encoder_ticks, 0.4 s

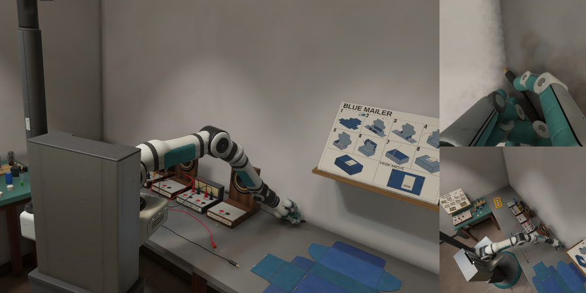R joints 29 76 62 -112 25 -13, 743 -496 26, 45 -69 -57, 25 70 -67, 27, tips 0 24 109, 15 -5 147, -16 -18 82, -10 13 147, -16 -5 147. Torso joints 704. Base. Camera -720 -542 787, 91 29 -30, 33 -94 9
2383,2907,2752,773,2328,1895,27,0,24,109,15,-5,147,-16,-18,82,-10,13,147,-16,-5,147,704,0,0,2048

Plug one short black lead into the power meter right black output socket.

2388,2944,2707,780,2319,1880,28,0,28,100,16,-6,146,-12,-17,93,-10,14,146,-15,-5,147,704,0,0,2048
